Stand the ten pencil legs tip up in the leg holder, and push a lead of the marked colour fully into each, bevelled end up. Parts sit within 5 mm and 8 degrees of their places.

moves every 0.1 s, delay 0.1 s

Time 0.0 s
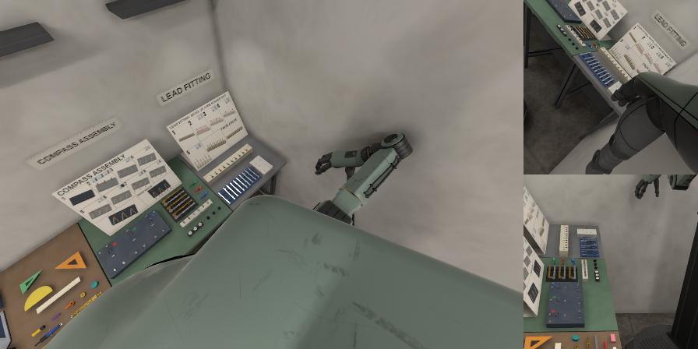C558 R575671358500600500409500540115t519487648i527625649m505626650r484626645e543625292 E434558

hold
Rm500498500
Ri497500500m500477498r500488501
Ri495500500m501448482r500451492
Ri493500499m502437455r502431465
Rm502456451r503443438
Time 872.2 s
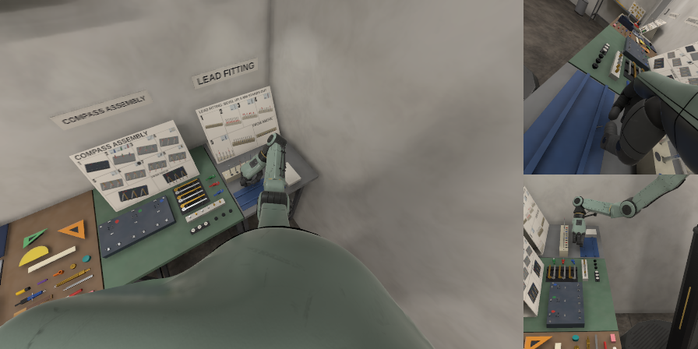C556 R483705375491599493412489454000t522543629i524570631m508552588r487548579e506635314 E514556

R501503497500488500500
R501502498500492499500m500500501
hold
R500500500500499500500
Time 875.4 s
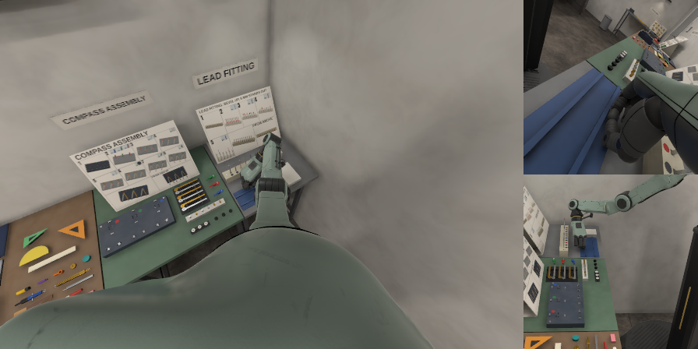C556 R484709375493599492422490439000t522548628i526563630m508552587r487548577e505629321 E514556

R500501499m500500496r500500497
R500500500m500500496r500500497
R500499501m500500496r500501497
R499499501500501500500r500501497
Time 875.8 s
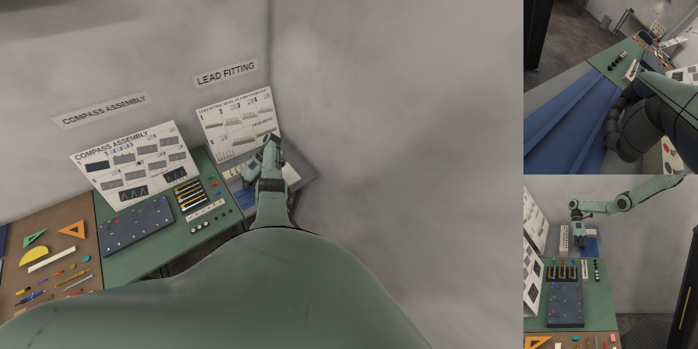C556 R484709374493599492422489439000t522548628i525563630m508552582r487548573e504629320 E514556

R499498502500505500500m500501497r500501498
R499498503500508500500t500503499r500501498
R498499503500512500500m500501499r500502499
R498500503500514500500
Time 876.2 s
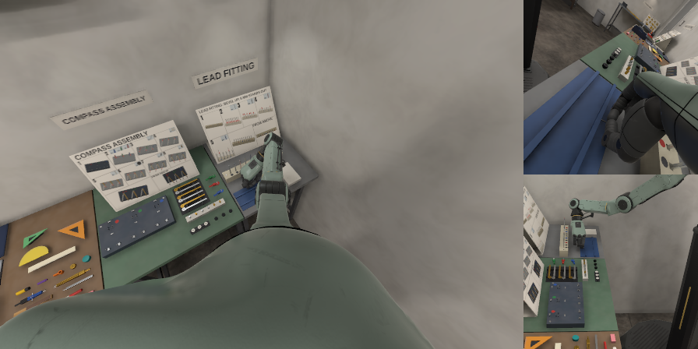C556 R483708376492599493416490446000t522548628i525563630m508553578r487550570e505630319 E514556

R499500504500514500500
R499500503500511501500
R500500501500506501500
hold
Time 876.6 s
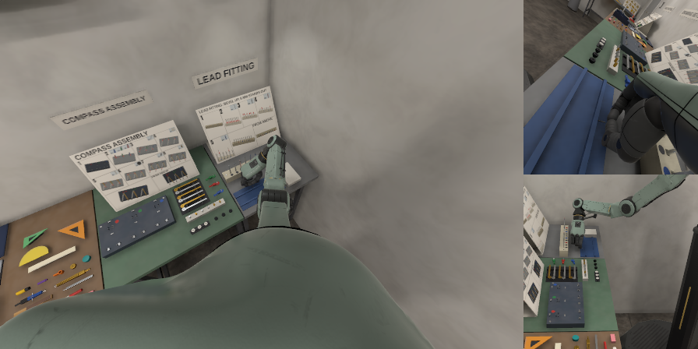C556 R482708377491599494408489462000t522548628i525563630m508553578r487551569e506635314 E514556

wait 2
Rt501502499i501498499m500500501r500499501
R500498500t501498500i500502500m500501504r500498505
R500496499t500495500i499507500m500500507r500499506
R500494499t500495500i499507500m499500507r500499507
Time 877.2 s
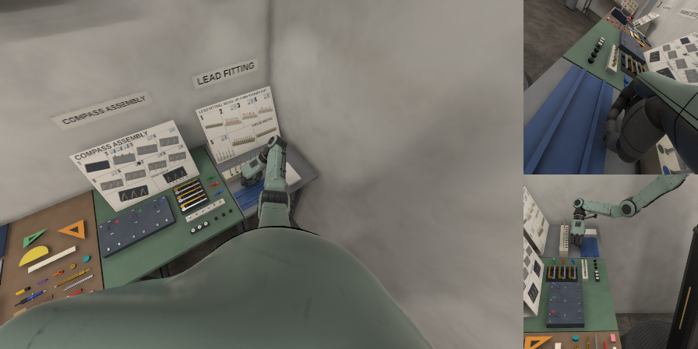C556 R483708377490599494408489463000t523547628i525564630m508554581r487550573e507636313 E514556

R500493499m499500506r500499506
R501494499m500500503
R501497499m500500502
Rm500499502
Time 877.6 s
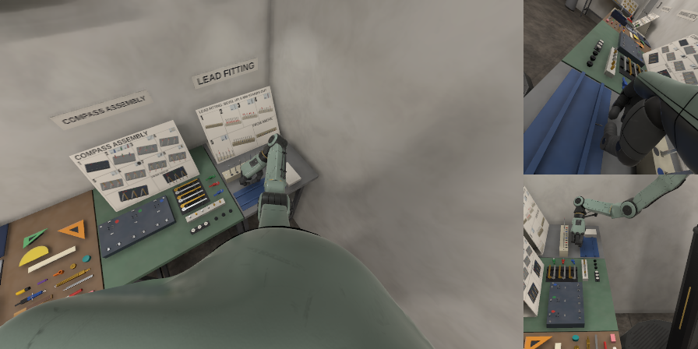C556 R483705376491599494408489463000t522543628i525570631m508553588r487549580e507637312 E514556

hold
hold
R500501498500499500500
R501502497500497500500
R501504496500496500500
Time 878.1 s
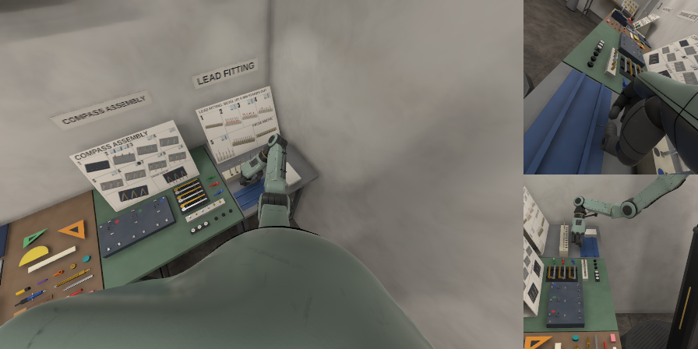C556 R483706376491599494408489462000t522542628i525570631m508552590r487549580e507637312 E514556

R501505496500497500500
R501505497
R501505498
R501505499
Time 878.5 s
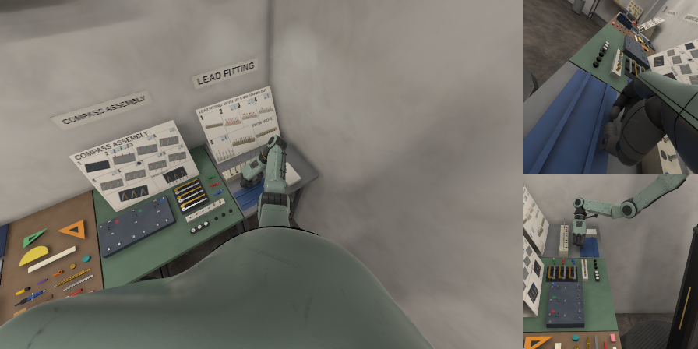C556 R483708375491599494410489459000t522542628i525570631m508552590r487549580e507637312 E514556

R500504500
R500503501
R500504500
Rt500500501
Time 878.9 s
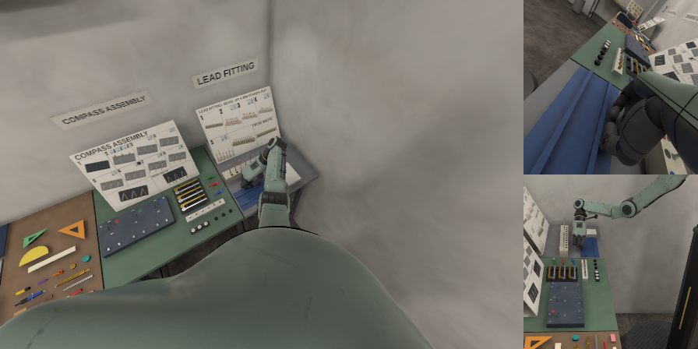C556 R484709375491599493410489459000t522543628i525570631m508552590r487549580e507637312 E514556

R500504499
Rt500499502
Rt500498502
R499503499500499500500
Rt500497503
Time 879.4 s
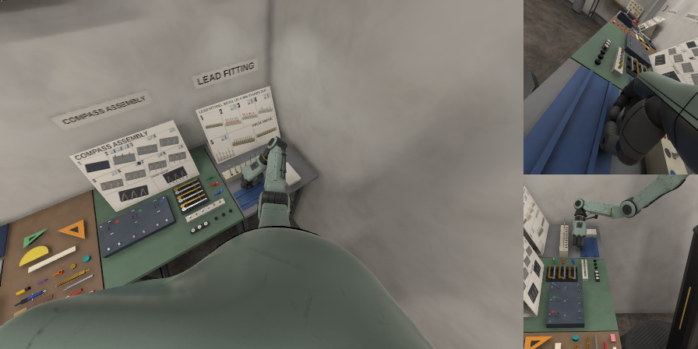C556 R484709375491599494410489459000t522544627i525570631m508552590r487549580e507636313 E514556

R499504499500500500500
hold
Rt500499502i500498500
Rt499503501i500495500
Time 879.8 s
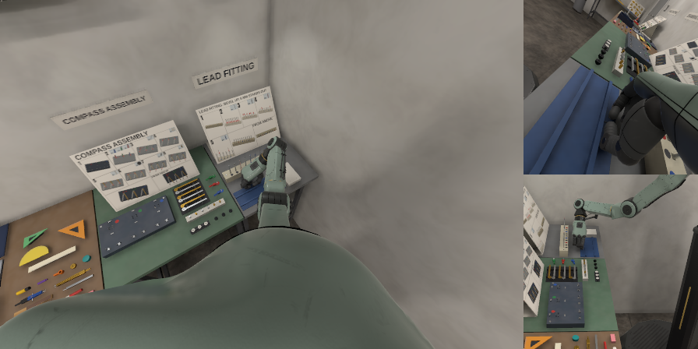C556 R484709375491599494410490458000t523543628i525570631m508552590r487549580e506637313 E514556

hold
Rt500503501i501495500
Rt500502501i500496500
Rt500502501
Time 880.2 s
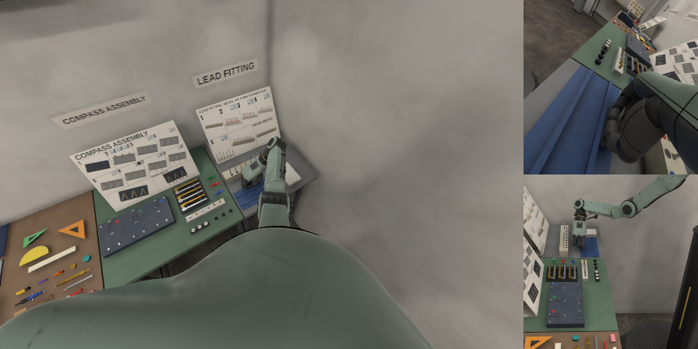C556 R484709375491599494410490458000t522547628i525565630m508552590r487549580e507637313 E514556

Rt500502501i500498501
Rt500503501
Rt501500500i500498500m500500499r500500499
R500504499t501502498i501496498m500500496r500500496
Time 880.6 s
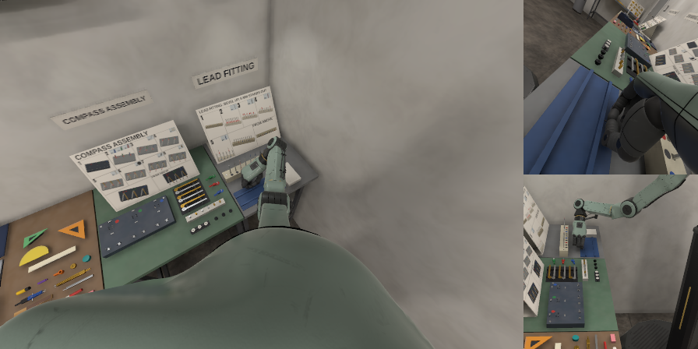C556 R483709375491599494410490458000t522549628i525564631m508552590r487549580e507637313 E514556

R500503499
Rm500500496r500500496
R500501500t500503500m500500496r500500497
Rm500500496r500500497
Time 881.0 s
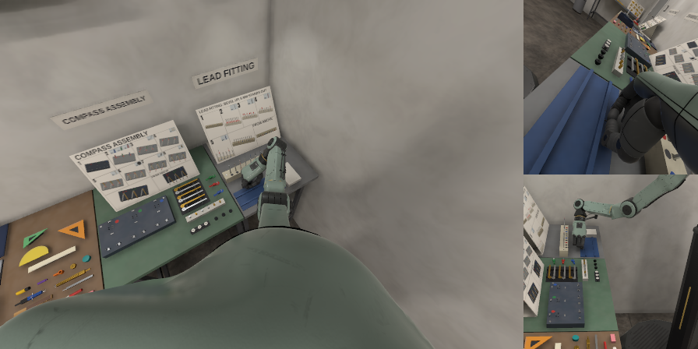C556 R483709375491599494410489458000t522548627i526563630m508552585r487549575e507637312 E514556

R499501502500501500500m500500496r500501497
R498501503500503500500m500500496r500501497
R497501504500504500500m500501497
R497501504500503500500r500501498
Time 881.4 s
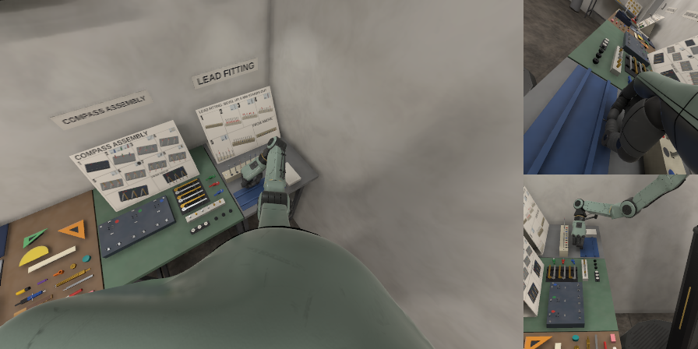C556 R483709376491599494409490461000t522548628i526563630m508552579r487550571e506636313 E514556

R498501503m500501499
R498501503500501500500
hold
hold
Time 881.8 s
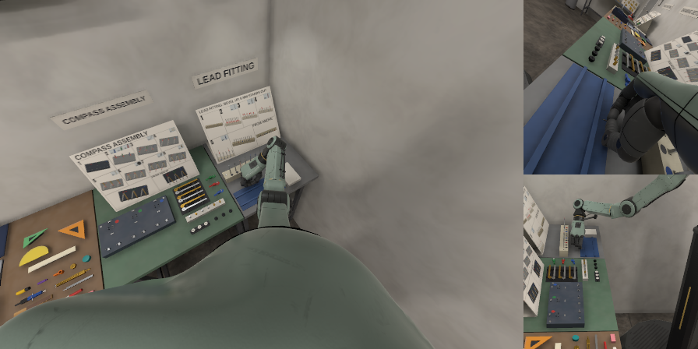C556 R482709377491599494408490463000t522548628i526563630m508554578r487550569e506636313 E514556

hold
hold
Rm500500501r500500501
hold
Rm500499502
Rr500500501
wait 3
R500500500
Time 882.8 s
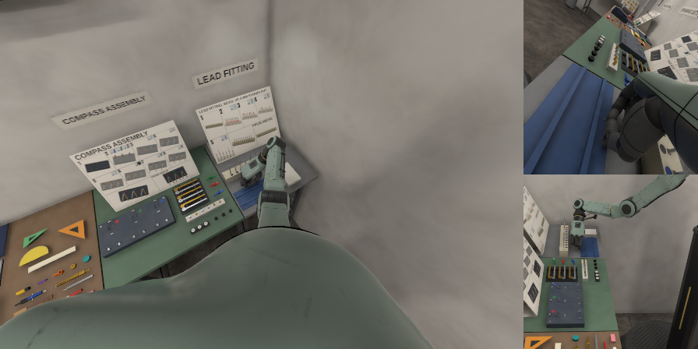C556 R482709377491599494408490463000t522548628i526563630m508553580r487551571e506636313 E514556

R500499500
R500498499
R501497499
R502497498m500501499r500500499
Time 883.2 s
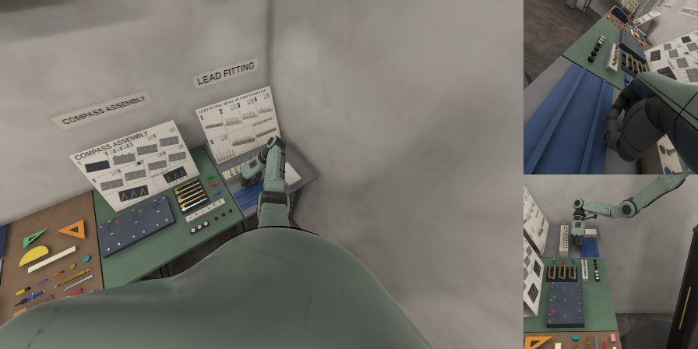C556 R482709377491599494408490463000t522549628i526562630m508553580r487551571e506636313 E514556

Rt501501499i500499500
Rm500500501r500500501
Rr500499502
Rt500502499i500499500
